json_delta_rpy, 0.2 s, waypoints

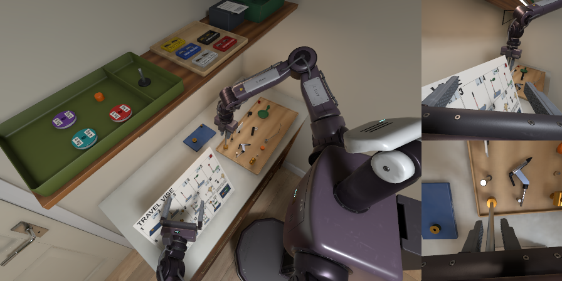R 491 -320 147, 1 0 -100, -97 23 -1, 29. L 479 111 277, 28 -96 -8, -96 -28 3, 110. Base. Camera 272 276 988, 27 -52 -81, -92 -40 -5

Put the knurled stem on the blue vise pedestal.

{"right": {"position": {"x": -1.1, "y": -7.4, "z": 0.5}, "rotation": {"roll": -0.2, "pitch": 0.6, "yaw": 0.2}}, "left": {"position": {"x": 0.5, "y": 0.8, "z": -0.3}}, "base": {"forward": -0.4, "left": -0.2, "turn_left": 0.0}}
